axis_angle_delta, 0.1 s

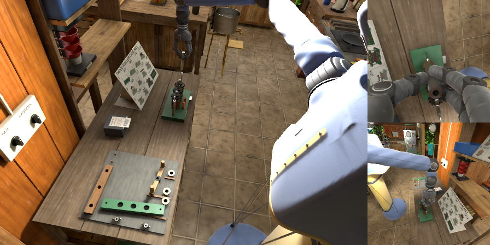R 761 -728 313, -7 4 -100, -99 11 8, 1, tips 0 -12 176, 15 9 177, -15 13 178. Base. Camera 396 560 1116, 16 -67 -73, -95 -31 7

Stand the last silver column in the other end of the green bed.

position: 0.0 -0.4 -1.1; rotation: -0.91 0.27 -0.32 0.4; gripper: 0.0; thumb: 0.0 1.1 -0.5; index: 0.0 -0.3 -0.1; middle: 0.0 -1.3 -0.6
base: 0.0 0.0 0.0
